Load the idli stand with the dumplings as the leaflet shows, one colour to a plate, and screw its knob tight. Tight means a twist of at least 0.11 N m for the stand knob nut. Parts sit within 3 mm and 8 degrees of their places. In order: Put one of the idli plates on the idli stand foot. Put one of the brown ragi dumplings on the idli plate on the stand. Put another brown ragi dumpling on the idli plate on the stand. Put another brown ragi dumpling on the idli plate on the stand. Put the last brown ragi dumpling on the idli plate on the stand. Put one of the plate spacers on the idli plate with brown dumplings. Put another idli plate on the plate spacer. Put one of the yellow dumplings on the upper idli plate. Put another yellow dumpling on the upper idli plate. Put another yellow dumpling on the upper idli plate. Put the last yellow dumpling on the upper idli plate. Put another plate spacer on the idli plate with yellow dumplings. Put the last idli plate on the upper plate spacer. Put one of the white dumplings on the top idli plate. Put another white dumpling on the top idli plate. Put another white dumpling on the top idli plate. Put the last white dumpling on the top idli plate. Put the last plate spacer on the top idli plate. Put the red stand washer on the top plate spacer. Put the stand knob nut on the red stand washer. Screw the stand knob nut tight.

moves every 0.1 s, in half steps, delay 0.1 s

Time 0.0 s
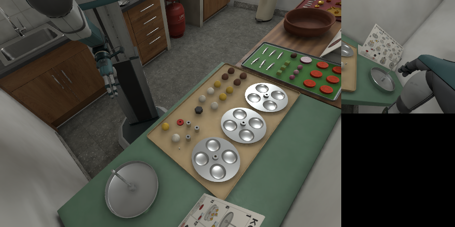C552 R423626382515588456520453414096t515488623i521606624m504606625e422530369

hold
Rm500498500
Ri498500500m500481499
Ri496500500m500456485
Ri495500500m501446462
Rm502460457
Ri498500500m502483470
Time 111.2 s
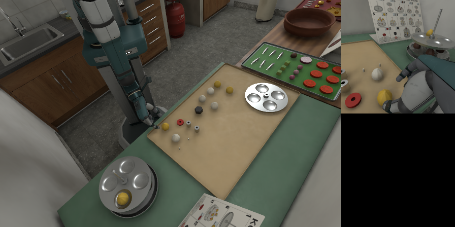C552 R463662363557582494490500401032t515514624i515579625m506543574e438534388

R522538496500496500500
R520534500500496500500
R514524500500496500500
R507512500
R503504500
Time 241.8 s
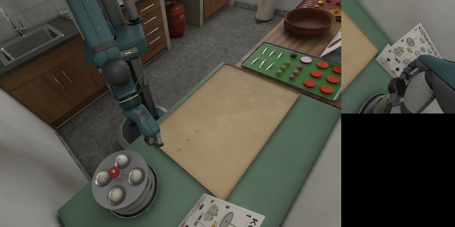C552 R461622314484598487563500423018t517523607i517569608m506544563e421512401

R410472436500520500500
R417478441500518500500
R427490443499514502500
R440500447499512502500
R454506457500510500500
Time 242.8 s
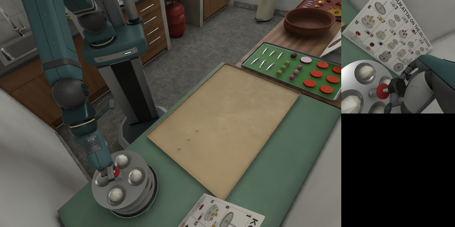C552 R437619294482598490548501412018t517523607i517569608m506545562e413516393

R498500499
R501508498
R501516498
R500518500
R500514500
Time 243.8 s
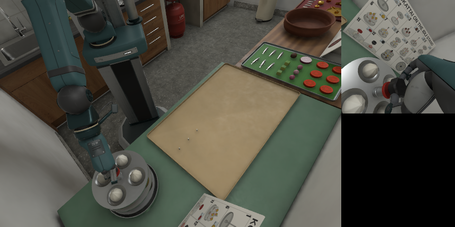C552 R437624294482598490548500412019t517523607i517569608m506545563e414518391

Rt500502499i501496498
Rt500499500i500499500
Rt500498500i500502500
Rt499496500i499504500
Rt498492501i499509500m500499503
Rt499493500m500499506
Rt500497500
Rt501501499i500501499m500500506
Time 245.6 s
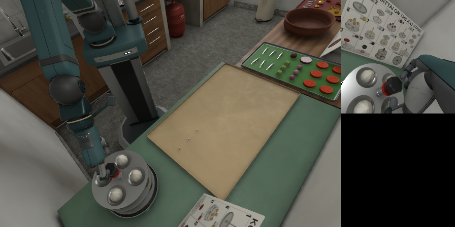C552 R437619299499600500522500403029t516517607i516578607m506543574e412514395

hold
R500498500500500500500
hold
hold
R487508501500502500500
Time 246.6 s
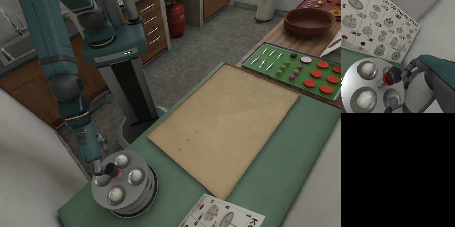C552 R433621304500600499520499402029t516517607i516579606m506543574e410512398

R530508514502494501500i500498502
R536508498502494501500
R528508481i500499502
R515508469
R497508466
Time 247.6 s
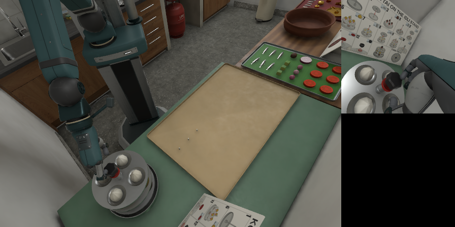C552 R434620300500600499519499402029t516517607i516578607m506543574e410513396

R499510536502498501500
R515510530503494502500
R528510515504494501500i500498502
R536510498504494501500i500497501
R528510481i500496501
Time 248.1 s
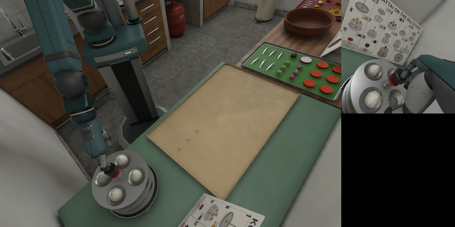C552 R437620305500600499523499403030t516517607i515581608m506543574e412512398

R516510470
R500510468502502501500i500498501
R483510473502504501500
R469508488502506501500i499503502
R462508505502506501500
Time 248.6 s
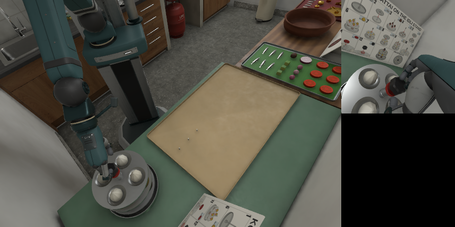C552 R437621298500600499521499402028t516517607i516575607m506543574e412515394

R468508524i499503502
R482510536
R500510537504498501500i499501501
R517510532504496501500
R528510515503494500500
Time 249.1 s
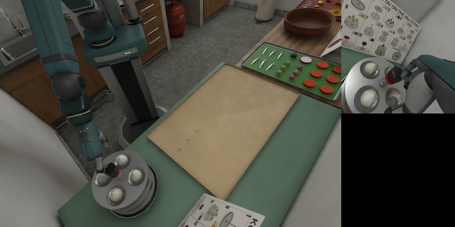C552 R434621305500600499521499402030t516517607i516580608m506543574e411511398

R534510497502494501500i500498501
R528510481i500498501
R516508470i500498501
R499508467504502501500
R481508472502504501500
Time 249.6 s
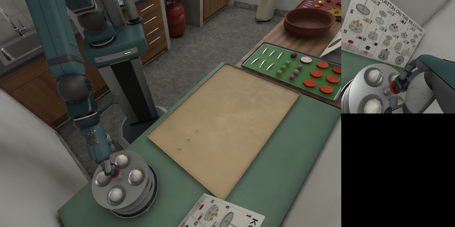C552 R439621300500600500523500403027t516517607i516575607m506543574e413514395

R468508487502506501500
R462508505502506501500i499503502
R471508524
R483508534i499502502
R500508537503498500500
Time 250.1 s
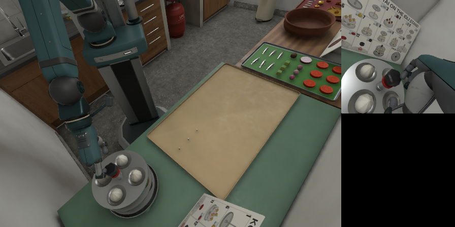C552 R433621302500600499520499402029t516517607i516579608m506543574e410513397

R517508532503496500500
R528510515504494501500
R533510499503494502500
R528510481i500498500
R516510470502498501500
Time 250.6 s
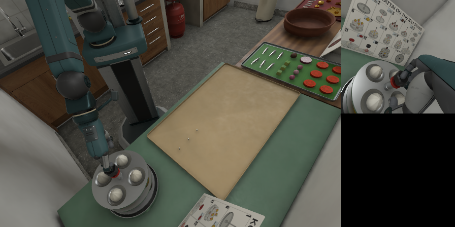C552 R439621303500600499523499403029t516517607i516578608m506543574e412513397

R499508467502502501500i500499501
R483506473502504501500i499501502
R469506488502506501500i499502502
R463506503502506501500i499503502
R469506522i499503502
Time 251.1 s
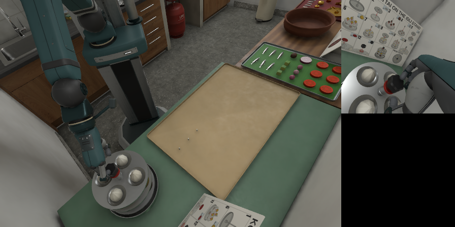C552 R435621299500600499520499402028t516517607i516576607m506543574e411514395

R483508534
R500508537503498500500i499501501
R517508532503496500500
R530508514503494500500
R534508497504494501500i500498501
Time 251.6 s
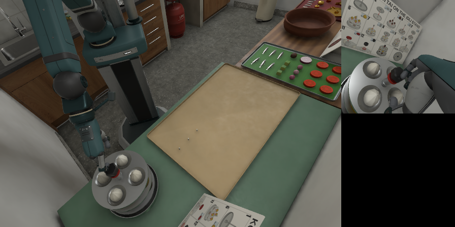C552 R436621305500600499522499402030t516517607i516580608m506543574e411511398

R527508480
R516508470502498501500i500498500
R499508467502500501500
R481506472502504501500i499502501
R469506488500506500500
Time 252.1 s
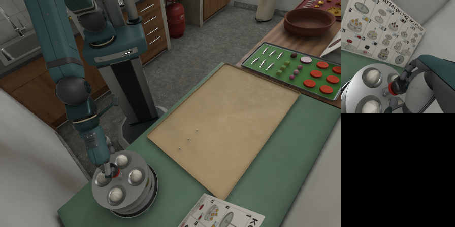C552 R438622299500600500522500403028t516517607i516575607m506543574e412515394

R465506504500506500500i499503502
R469506522i499503502
R483506534
R502506536
R518508530503496500500
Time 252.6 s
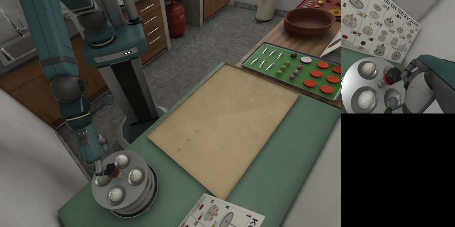C552 R433621304500600499520499402030t516517607i516580608m506543574e410512397

R530508514502494501500
R533508499503494502500i500498501
R526508481i500498501
R515506469
R498506469502502501500
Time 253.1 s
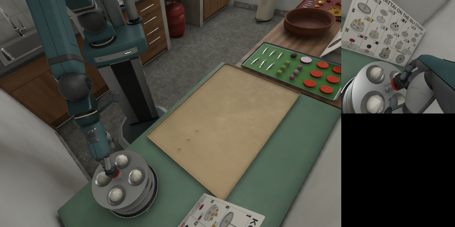C552 R439622302500600500523500403027t516517607i516574607m506543574e413514396

R484506474500504500500
R485506487i499505501
Ri499505502
Ri499505502
R497506498i499505502
R494506498
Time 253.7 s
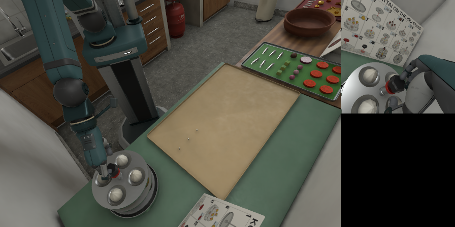C552 R437622299500600499522499402028t516517607i516575607m506543574e412515394

R484506501502502501500i498506502
R474504506503504500500
R473506517503504500500
R482506529
R500506534502498501500i499500501
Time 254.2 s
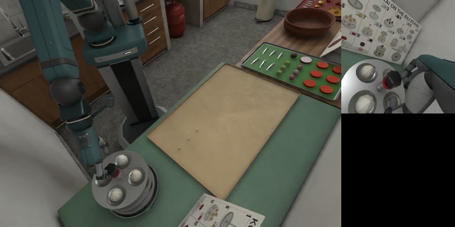C552 R433621301500600499519499402031t516517607i515582608m506543574e410513397

R517508532502496501500i500497501
R528508515503494500500i500496500
R536508498504494501500i500495500
R530508479i500496500
R516506467i500498501
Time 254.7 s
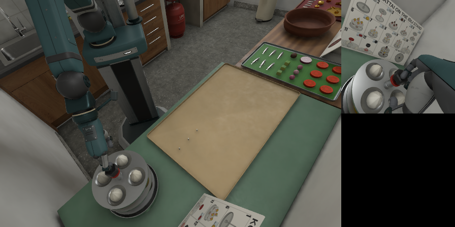C552 R438622305500600500523500403029t516517607i516577607m506543574e412513397

R497504466502502501500
R482504470500504500500
R470504486500506500500i499503501
R465504504502506501500i499504501
R469504522i499504501
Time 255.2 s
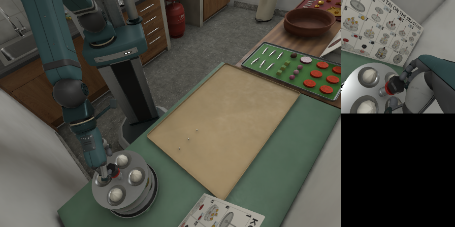C552 R436622298500600500520500402028t516517607i516575607m506543574e411515394

R483506534i499503501
R502506536500498500500
R518506530502496501500i499500501
R531506515502494501500
R536506498502494501500i500498501
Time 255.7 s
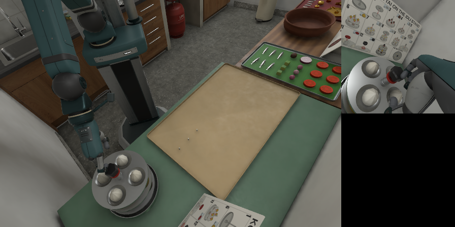C552 R435621305500600499521499402030t516517607i516579608m506543574e411512398

R527506480502496501500
R513504468
R496504468502502501500
R484504474502504501500
R486504485i499504502
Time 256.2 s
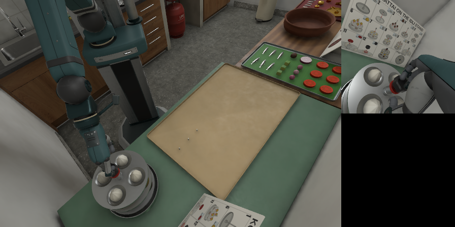C552 R438622300500600500523500403028t516517607i516575607m506543574e412515394

R493504495500502500500
Ri499504502
Ri499505501
R498504499
R498492499
R498478499
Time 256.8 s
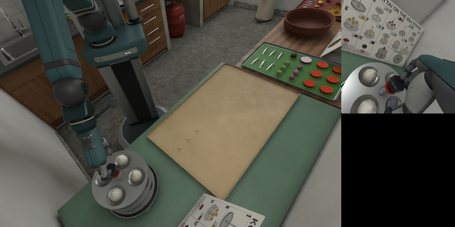C552 R437621299500600499522499402029t516517607i516578608m506543574e412515395

R498468499i499500500
R500468500i500498499
R500480500
Ri500498499
Ri500499500
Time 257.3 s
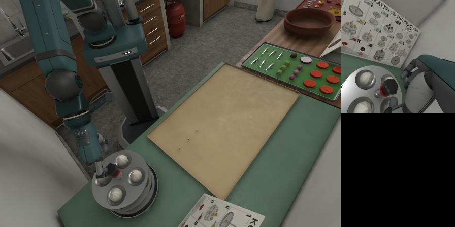C552 R437615299500600500522500402029t516517607i516578607m506543574e411512397

R500500500
hold
Rt500498504i499503506
Rt503491512i498511514
Rt500482516i499521515
Rt499477512i501522509
Rt498482504
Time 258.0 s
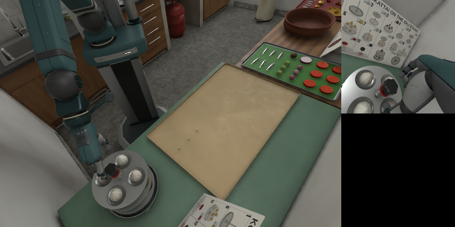C552 R437615299500600500522500402058t517499624i514600624m506543574e411512397

Rt499490500i501505500
Rt499495499
hold
Rt500510501i500495502
R501500498497492505500t500512502i500489502
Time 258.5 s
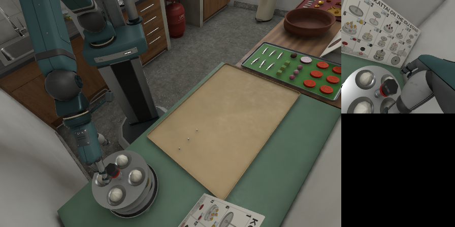C552 R437615299500600500522500402070t515489623i515604624m506543574e411512397

R501500498492482511500t500513501i500489501
R504502498488476516500t500509500i500488500
R506500499487474518500i500490500
R506500499487474518500i500489500
R504502498487474518500t500502498i500489500
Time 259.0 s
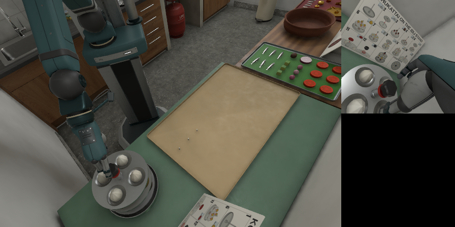C552 R437615298488599489541495409045t516505625i515585626m506543574e412512398

R504502498486474520500t500509500i500496500
R505502496486474520500t500512500i500496500
R507502497486474520500t500502500i500497499
R506502499486474520500t500504500i500491499m500500498
R503502500486474520500i500499500m500500501
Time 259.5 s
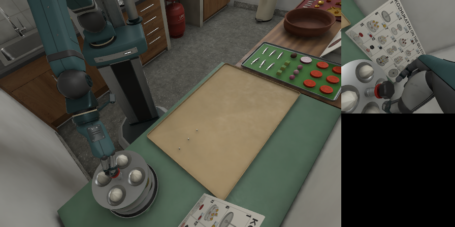C552 R438616296475593472563494423032t516512625i515575625m506543574e413512398

R503502500485476521500m500500501
R504504498485476521500t500502500
R504504498487476522500
R504512498488480521500
R503520500490484515500
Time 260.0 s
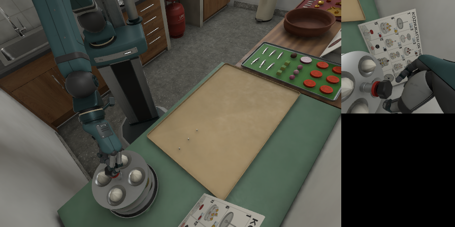C552 R439617295466582454579499439029t515516625i515576625m506543574e414513398

R502526501493490510500
R500524500
R500514500
hold
hold
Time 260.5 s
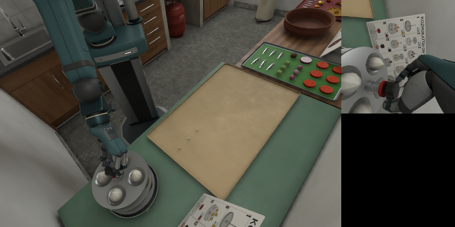C552 R439621295465579450582500442029t515516625i515576625m506543574e415515395

hold
R500500500t500505500i500495500
R500502500
Rt500505500i500495500
R500500500501502498500t500501500i500495500
R500500500506506495500t500504499i500496499
R500498497511510491500t501512498i501490498m500500497
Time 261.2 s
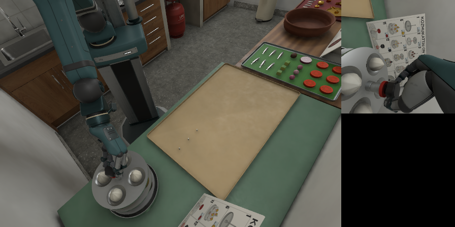C552 R439621295465580451581500442023t515520625i515572626m506543574e415515395

R500498497515514489500t502519496i502483496
R498498496516516487500t502519496i502483496m500500497
R498498496516520484500t502520495i502482495m500500497
R498498496517522483500t502517496i501485496m500500497
R496498495517524483500t502515497i501487497m500500497
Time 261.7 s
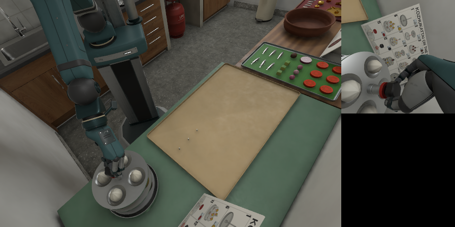C552 R439621295469590468571500430020t514522624i516570625m506543570e415515394

R496498495516526482500t502509499i501492499m500500497
R496498495515530479500t502511498i501490498m500500497
R495498494515532479500t502513497i501488497m500500497
R495498494515534479500t503516497i502486497m500500497
R495498497513536478500t503517496i502485496m500501498
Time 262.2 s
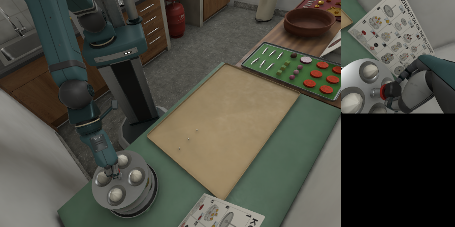C552 R439621295480597488551500414021t515521624i515570625m506543565e414517392

R495498497510536475500t503519496i502483496m500501498
R494500498509538474500t503520495i502482495m500501499
R492500497507538476500m500501499
R492500497507536476500t504520495
R493500500505534476500
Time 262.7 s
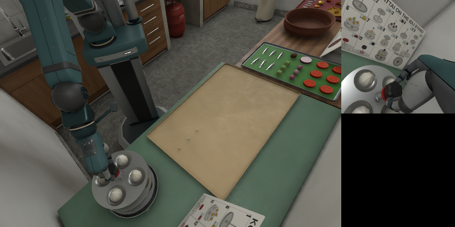C552 R438621294501600500520500402021t514521624i516570625m506545563e412517392

R493500500502534477500
R493500500502532477500
R492500501501528478500
R493500503500526480500
R494500501497522483500t506518496
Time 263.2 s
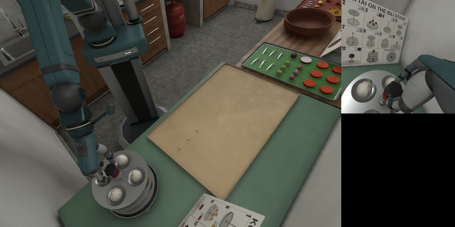C552 R438621294522598499492500400020t513523624i516570625m506545563e411516393

R496500502498514489500
R497500500
hold
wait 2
Rt508518496
R496500499
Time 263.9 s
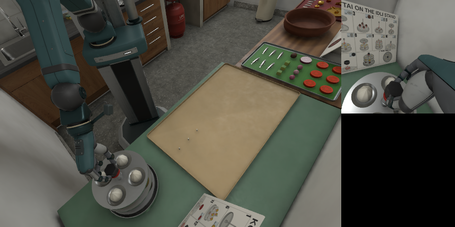C552 R438621295528596496484500401019t513523624i516569625m506545563e411516393

hold
hold
hold
Rt503509498i500492498
Rt499500500i500500501
Rt500498500i500502500
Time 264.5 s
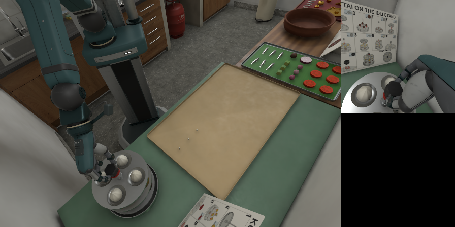C552 R438621295528596496484500401020t514522624i516570625m506545563e411516393

Rt500496500i500504500
Rt501495500i500506500m500499503
Rt501495500m500499506
Rt501498500i499503500
Rm500500506
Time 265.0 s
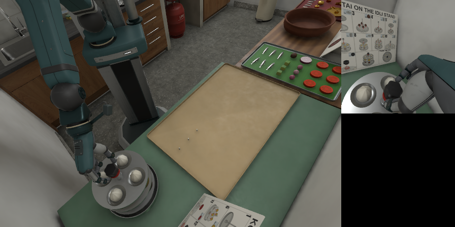C552 R437621294528596496483500401029t515517624i516576626m506544568e411516393

R500500500501494506500m500500506
R503498500501482516500
R506498499501470523500
R507498497500464527500m500500501
R506500499499460529500
